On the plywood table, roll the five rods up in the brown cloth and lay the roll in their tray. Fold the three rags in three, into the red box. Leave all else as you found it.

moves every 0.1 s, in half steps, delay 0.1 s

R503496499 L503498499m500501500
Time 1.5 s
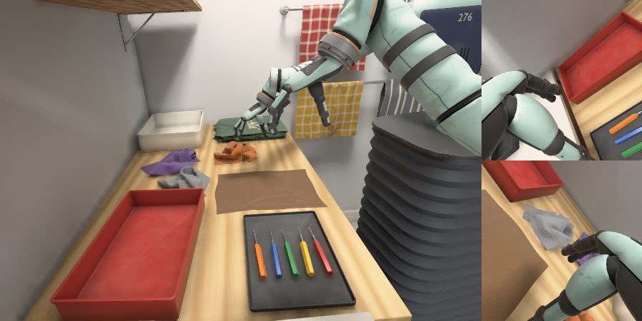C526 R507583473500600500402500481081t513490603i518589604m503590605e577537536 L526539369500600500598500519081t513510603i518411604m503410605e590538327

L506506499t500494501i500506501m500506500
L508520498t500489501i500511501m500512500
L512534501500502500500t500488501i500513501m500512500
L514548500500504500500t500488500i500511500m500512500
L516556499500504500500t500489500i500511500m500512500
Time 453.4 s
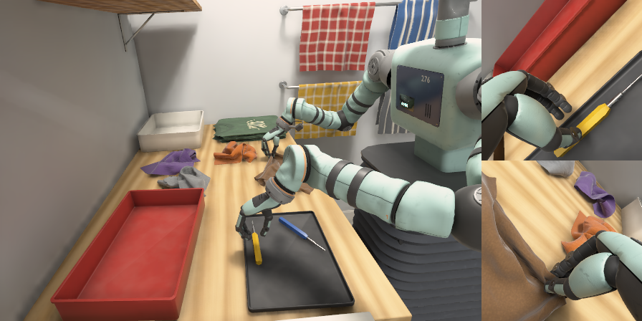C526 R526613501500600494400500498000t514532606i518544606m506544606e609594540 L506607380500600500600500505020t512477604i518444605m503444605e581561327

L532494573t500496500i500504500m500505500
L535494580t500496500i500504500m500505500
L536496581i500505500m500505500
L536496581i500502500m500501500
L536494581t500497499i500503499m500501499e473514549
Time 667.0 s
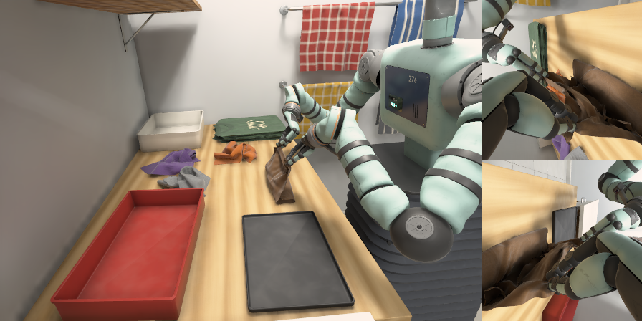C526 R532591472438575477532498405000t511536604i519543606m503536604e599595538 L534589435435576507487498401000t512466605i518461605m504460605e575582345

hold
hold
L500498500
hold
hold
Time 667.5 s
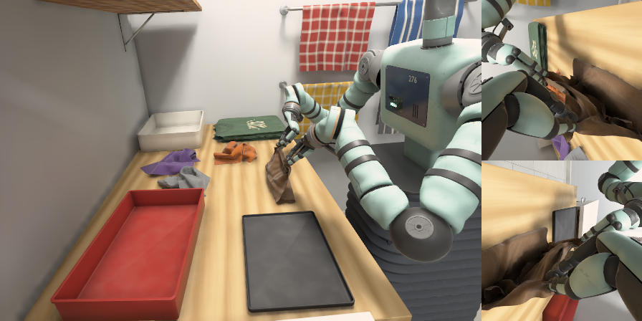C526 R532591472438575477532497405000t511536604i519543606m503536604e599595538 L534589435435576507487498401000t512466605i518461605m504460605e575582345

hold
hold
hold
hold
hold
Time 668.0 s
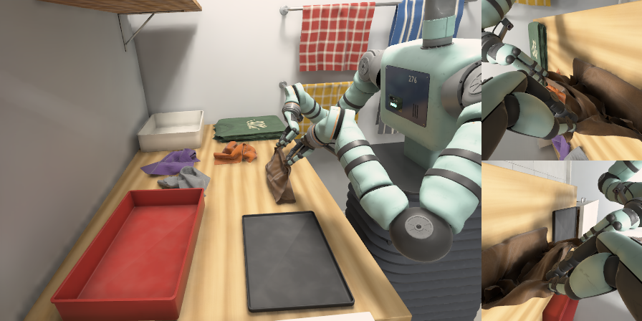C526 R532591472438575477532497405000t511536604i519543606m503536604e599595538 L534589435435576507487498401000t512466605i518461605m504460605e575582345

hold
hold
hold
hold
hold
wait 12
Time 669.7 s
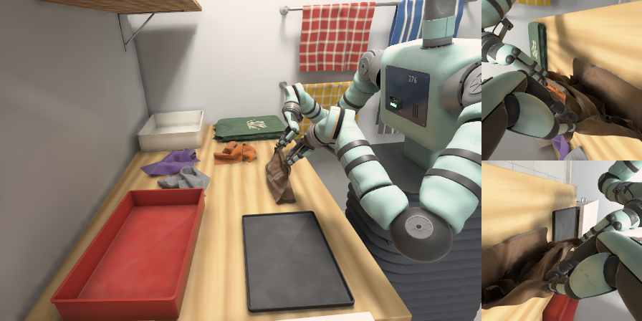C526 R532591472438575477532497405000t511536604i519543606m503536604e599595538 L534589435435576507487498401000t512466605i518461605m504460605e575582345

hold
hold
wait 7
R503496499 L506496499
R506494499499500502500 L506494499499500502500
R507494500 L506494499
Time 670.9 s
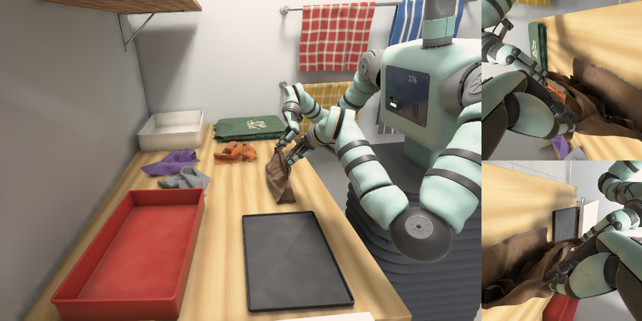C526 R532591472438575477532497405000t511536604i519543606m503536604e599595538 L534589435435576507487498401000t512466605i518461605m504460605e575582345

R508492498 L510492500
R508492498 L510492500
R508492498501500503500 L507492500501500503500
R510492500 L507492500
R510492500 L508492498
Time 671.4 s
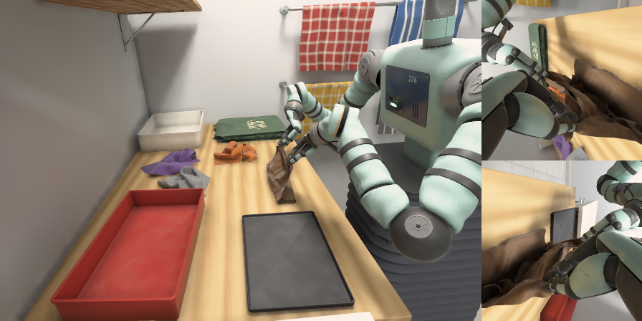C526 R534590472437574477532498405000t511536604i519543606m503536604e601594539 L536588435434575507487497401000t512466605i518461605m504460605e575582345

R507492500 L510492500
R507494500499500502500 L510492500
R508494498 L508492498501502503500
R508492498 L508492498
R508492498501500503500 L508492498
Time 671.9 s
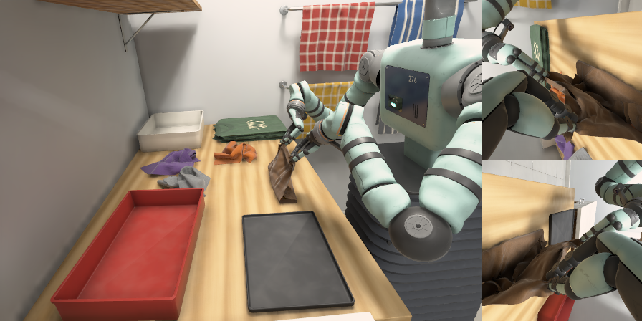C526 R535588472436573476533497405000t511536604i519543606m503536604e602594539 L538586435433574507486497401000t512466605i518461605m504460605e575582345

R510492500 L509494501
R510492500 L509494501499500502500
R507492500 L508492498
R506494499 L506492499
R506494499 L506494499
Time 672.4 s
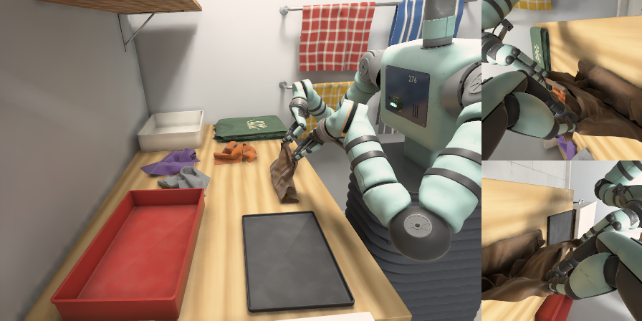C526 R537587472436573476532498405000t511536604i519543606m503536604e603594540 L540585435433573507486497401000t512466605i518461605m504460605e574582345

hold
L503498499
hold
hold
hold
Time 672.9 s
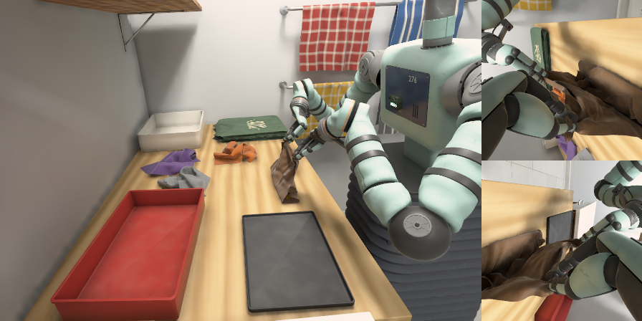C526 R538586472436573476533498405000t511536604i519543606m503536604e603594541 L540585435433574507486497401000t512466605i518461605m504460605e574581345

hold
hold
hold
hold
hold
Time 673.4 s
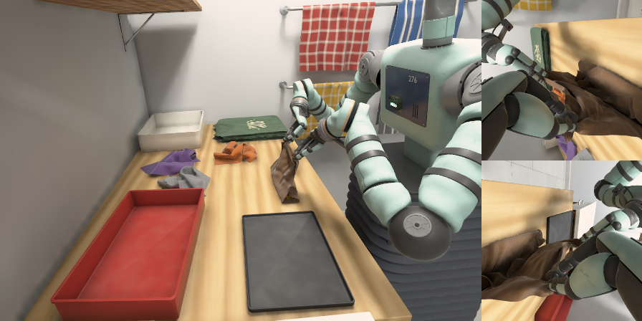C526 R538586472436573476533498405000t511536604i519543606m503536604e603594541 L540585435433574507486497401000t512466605i518461605m504460605e574581345

hold
R494498498501502498500 L494496498501500498500
R484496499502502494500e473496496 L484496499500500493500
R475494497502502490500 L474496499501498488500
R468496497504502488500 L468496497501498488500
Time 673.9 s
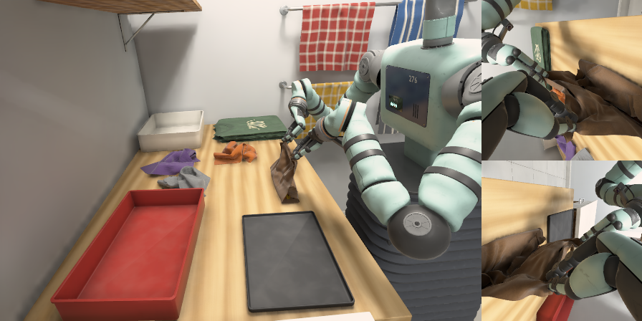C526 R536586472437574477532498405000t511536604i519543606m503536604e600593540 L538585435434575507486497401000t512466605i518461605m504460605e573580345

R468496497504502488500 L465496498500498486500e485486504
R468494497505502486500 L467496499500498486500
R468494497505502486500 L467496499500500486500
R468498497504502488500 L466498496500498486500
R470500498504502488500 L466500496501498488500
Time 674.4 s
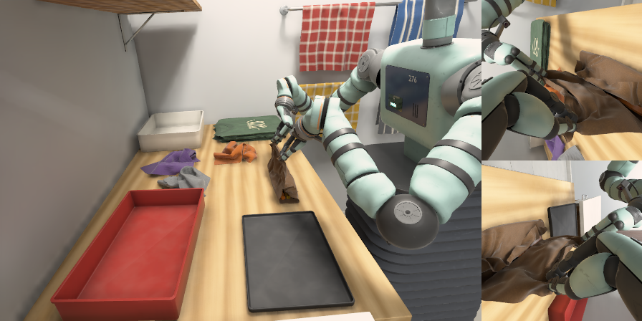C526 R527586471447583481530498405000t511536604i519543606m503536604e587587541 L529585435446584506487499401000t512466605i518461605m504460606e568575346

R471502497504502488500e462486488 L468504497500498490500
R471504497504500488500e464488485 L470506498498498489500
R470504498505502489500 L467506499499500487500
R471504497505502489500 L467506499499500487500
R471506497505502489500 L470506498498498489500
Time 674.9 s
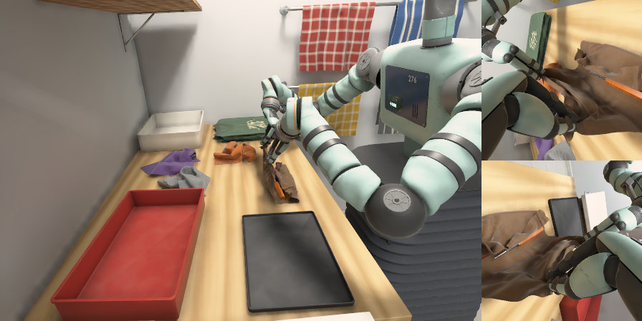C526 R518588471458589485528498404000t511536604i519543606m503536604e577582539 L519587434456590505488500401000t512465605i518461605m504460606e564571348

R471506497502502490500 L470508498498498489500
R472508498502502490500 L468508497498498489500
R472510498505502489500 L471512497501498488500
R473512496505500489500 L472514498501498488500
R475514497502500490500 L475516497500500490500
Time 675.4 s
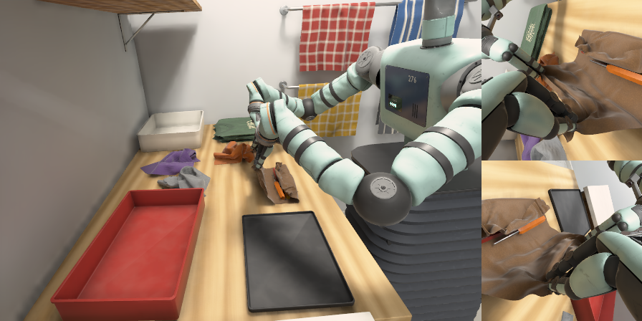C526 R509592470468594490527498404000t511536604i519543606m503536604e568578535 L510591434468595503490500401000t512465605i518461605m504460606e560568353

R477518498502502490500 L475520497500500490500
R477518498504502491500 L475520497498498489500
R476518496505500489500 L477518498498498489500
R478518497505500489500 L477520498500500490500
R478518500504502491500 L477522498500500490500
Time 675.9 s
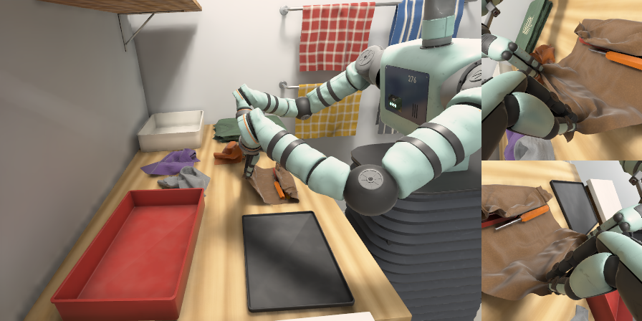C526 R502598470479598493526498404000t511536604i519542606m503536604e562575530 L503597433479598502491500400000t512465605i518461605m504459606e557567358

R480520498504502491500 L480522498498500489500
R481522496504500491500 L481524499498498489500
R482524497504500491500 L482524497498498492500
R485524497504500491500 L485526497498500492500
R487524498504502491500 L486526500498500492500
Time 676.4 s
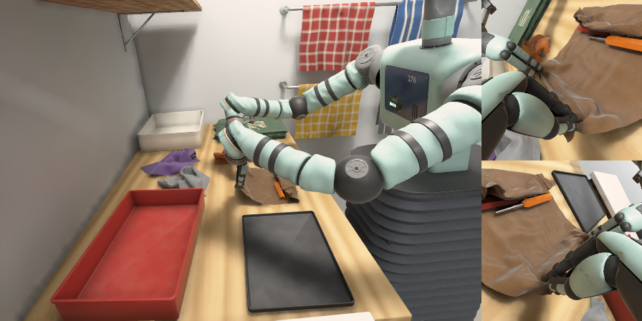C526 R496605470490599496526499403000t511536604i519542606m503536604e556573523 L496604433489599501491500400000t512465605i518461605m504459606e554565366

R487526498506502492500 L486526500498500492500
R488526499505500493500 L487528498498500492500
R490526498502500494500 L490528498499500494500
R492520497 L494520498501500496500
R497512498501500498500 L498512499
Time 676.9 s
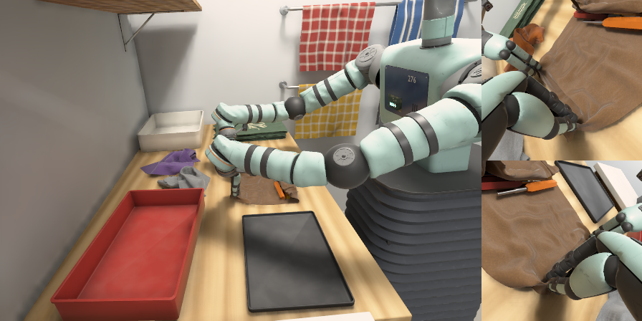C526 R492613470498600500525500403000t511536604i519542606m503536604e552571516 L492613433498600500490500400000t512465605i518461605m504459606e552563376

R500504500 L501504498
hold
hold
hold
hold
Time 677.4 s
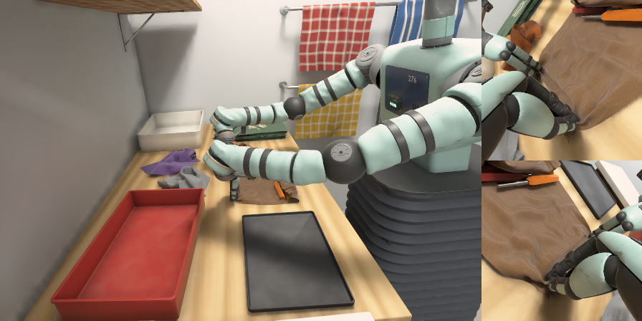C526 R491615469499600500525500403000t511536604i519542606m503536604e551571514 L491615433499600501490500400000t512465605i518461605m504459606e552563379

hold
hold
hold
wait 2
L503498495
L503500492498500499500t503480490i498512494m500506496
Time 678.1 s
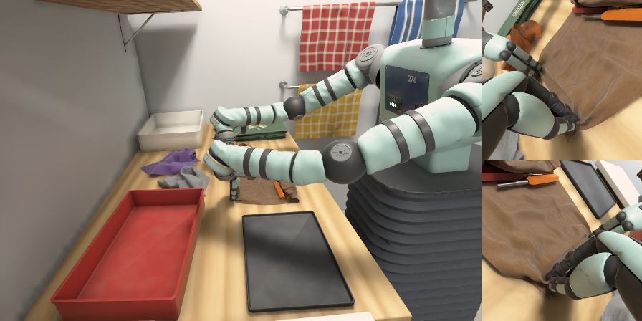C526 R491615469499600500525500403000t511536604i519542606m503536604e551571514 L491615433499600500490500400000t512465605i518461605m504459606e552563379

L504500491t502499498i500495500m499492500
L504500491t501516500i501479502m499479501
L505500489500502500500t501520501i500479501m500483500
L505498489t501520501i499481500m500487499
L504498491t500509500i499489499m501490499
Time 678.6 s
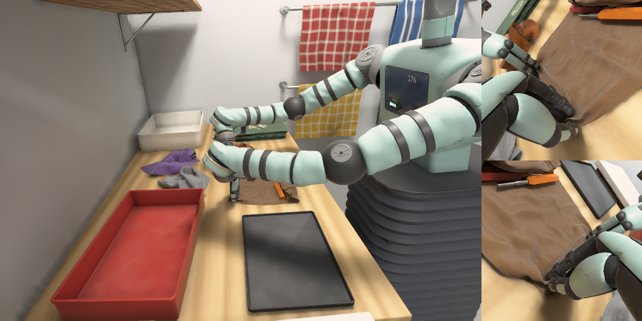C526 R491615469499600500525500403000t511536604i519542606m503536604e551571514 L491616431500600500490500401018t513475604i519445606m503444606e552563378

L503498492500502500500i499493499m501492499
L505498493m501494499
L506496492
L505496493m499500500
Li501502500m499503501
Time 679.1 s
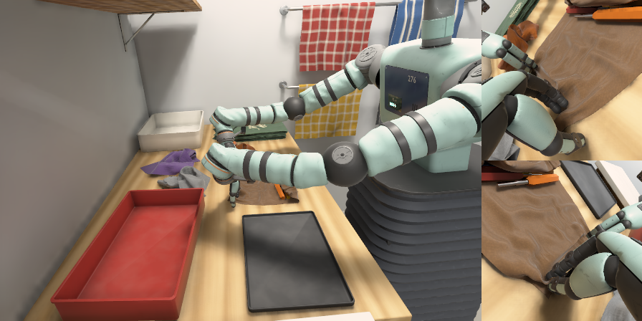C526 R491615469499600500525500403000t511536604i519542606m503536604e551571514 L492616429500600500488500401038t513484604i517434605m504433604e552563376

Li501503500m499504501
Lt500499500
Li500502500m500502500
Lm500502500
hold
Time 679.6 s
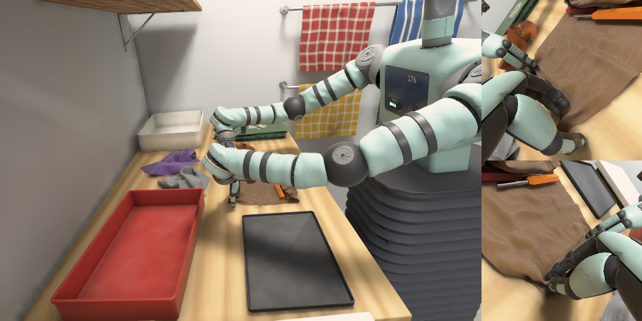C526 R491615469499600500525500403000t511536604i519542606m503536604e551571514 L492616429500600500488500401035t513484604i518437605m503437605e552563376

L507498497
hold
L504496498m501500501
hold
hold
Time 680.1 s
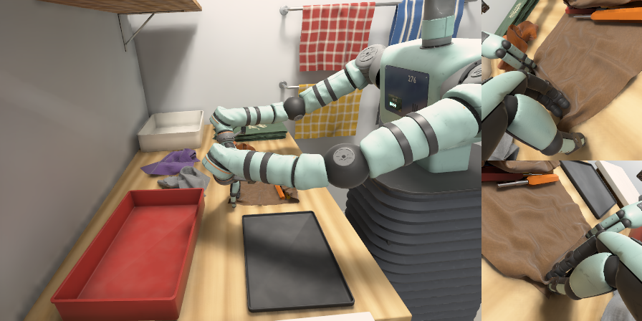C526 R491615469499600500525500403000t511536604i519542606m503536604e551571514 L492616429500600500488500401034t513484604i518437605m503438605e552564376

Lm500499500
hold
L504492498
L503478499
L504464501
L512452501
L525454503
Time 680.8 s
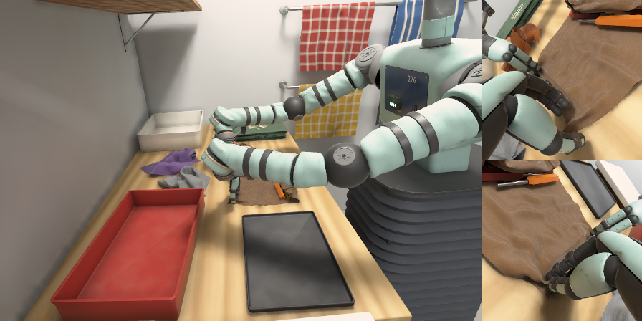C526 R491615469499600500525500403000t511536604i519542606m503536604e551571514 L492612429500600500489500401034t513484604i518437605m504438605e552563374

L542468510501496498500
L555482512501492498500
L559486514501492498500
L559488514501494498500
L557488513501494498500
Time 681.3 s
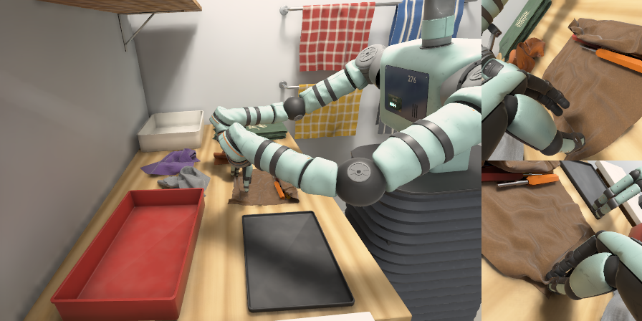C526 R491615469499600500525500403000t511536604i519542606m503536604e551571514 L503604432500600500493500400034t513484604i518437605m504438605e556567364

L557488515501492498500
L557488515499492497500
L556488514498492499500
L557490513500494500500
L559490514501494498500
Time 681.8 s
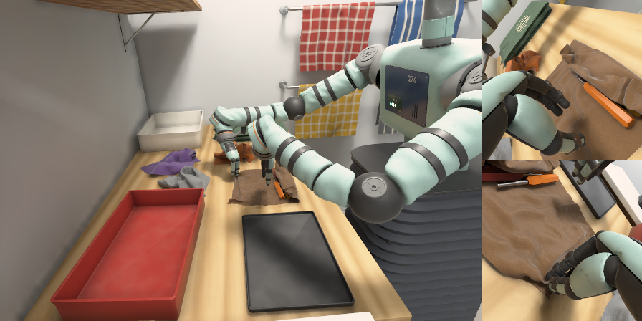C526 R491615469499600500525500403000t511536604i519542606m503536604e551571514 L519602436500600499501499400034t513484604i518437605m504438605e560571356

L558494511501494498500
L556500510e516520491
L558506508e518522495
L556512507
L553518508
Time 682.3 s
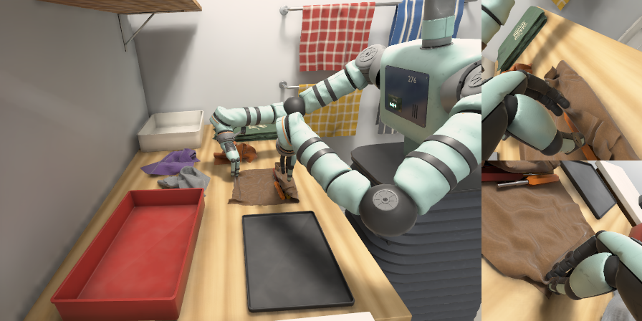C526 R491615469499600500525500403000t511536604i519542606m503536604e551571514 L534602439500600500505500400034t513484604i518437605m504438605e564575352

L544522506
L524522504
L508518503
hold
L503500499
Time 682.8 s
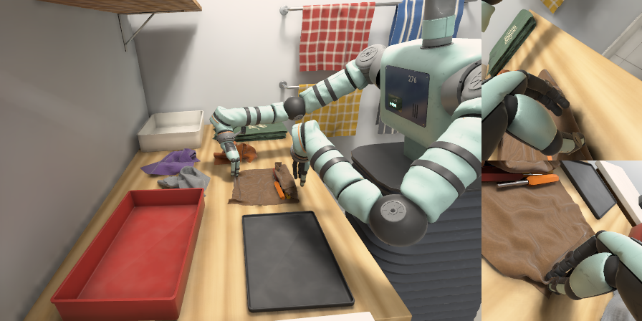C526 R491615469499600500525500403000t511536604i519542606m503536604e551571514 L543608441500600500505500400034t513484604i518437605m504438605e569580352

hold
hold
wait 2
L499496502
hold
hold
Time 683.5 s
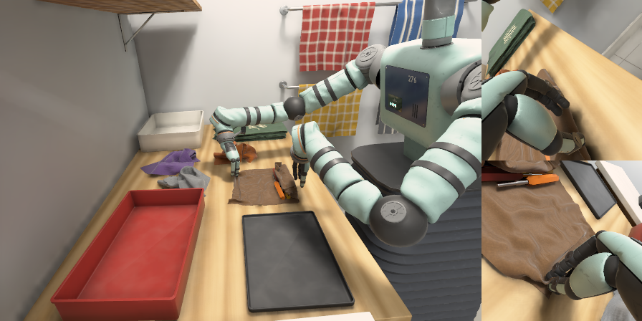C526 R491615469499600500525500403000t511536604i519542606m503536604e551571514 L543608441501600500505500400034t513484604i518437605m504438605e569580352

hold
L501502498
L501508496
L499510494
L495512494499498502500
L488508496
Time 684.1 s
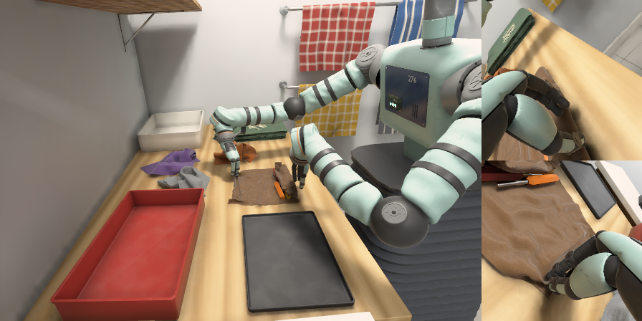C526 R491615469499600500525500403000t511536604i519542606m503536604e551571514 L543610440500600500504500400034t513484604i518437605m504438605e570581352

L484500499
L484496499
L484496499
L482498497502500501500
L482498497
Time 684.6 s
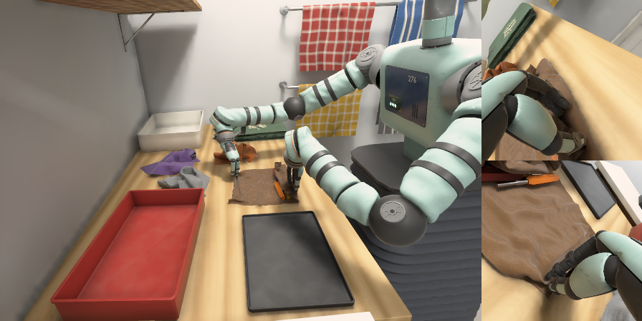C526 R491615469499600500525500403000t511536604i519542606m503536604e551571514 L538611440500600499505499400034t513484604i518437605m504438605e569580352

L482496497
L482496497
L482498497
L482498497
L482496497e495500511
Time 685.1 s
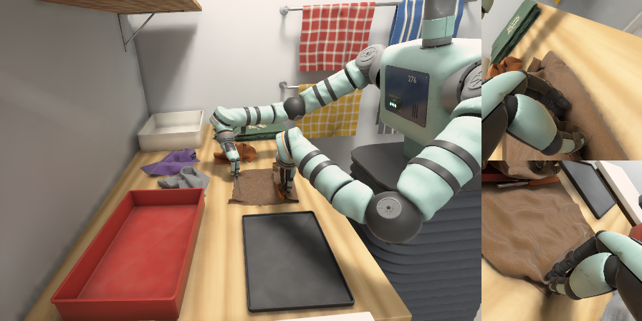C526 R491615469499600500525500403000t511536604i519542606m503536604e551571514 L532611439500600500505500400034t513484604i518437605m504438605e567579353

L481496499
L481498499
L484496499
L484496499
L484498499
